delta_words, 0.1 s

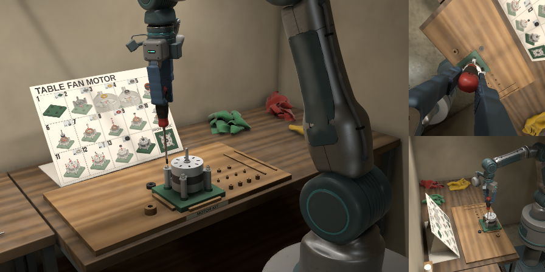R -103 304 1094, 2 100 0, 30 -1 95, 31. Base. Camera 579, -1 35 94, 100 2 0

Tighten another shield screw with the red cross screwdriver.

R left 9 up 1 near 1 ccw 31 close 9 B500500500
